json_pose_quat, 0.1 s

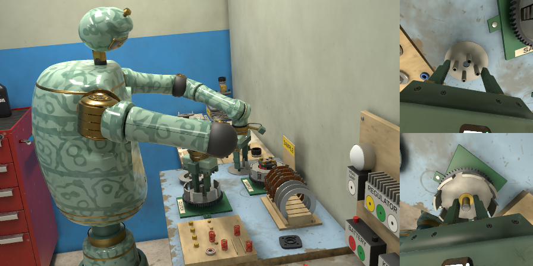R 331 -41 894, 0 0 -100, 71 -71 0, 32. L 522 213 873, 0 0 -100, -57 -82 0, 72. Base. Camera 186 -1340 1519, 11 94 -31, 99 -14 -7
{"right": {"position": [0.331, -0.041, 0.894], "rotation": [0.001, -0.924, -0.383, 0.000], "gripper": 0.032}, "left": {"position": [0.522, 0.213, 0.873], "rotation": [0.001, -0.954, 0.301, 0.001], "gripper": 0.072}, "base": [0.000, 0.000, 0.000]}

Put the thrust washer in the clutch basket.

{"right": {"position": [0.332, -0.041, 0.893], "rotation": [0.001, -0.925, -0.379, 0.000], "gripper": 0.042}, "left": {"position": [0.523, 0.213, 0.873]}}
